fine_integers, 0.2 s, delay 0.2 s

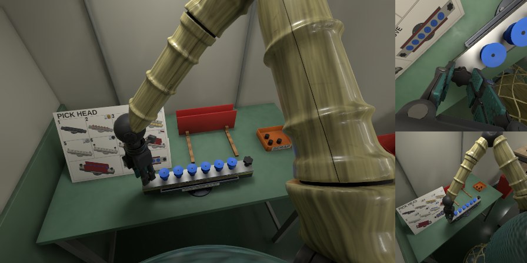R 564 -1 974, -1 1 -100, -92 -38 0, 34. Base. Head -22 44. Camera 125 -31 1576, 67 -27 -69, -38 -93 0
56419,-114,97445,-26075,17460,174,3418,0,0,0,-3844,7683

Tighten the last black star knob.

56612,-131,97423,-23571,20759,69,0,-4,2,-3,-3838,7682
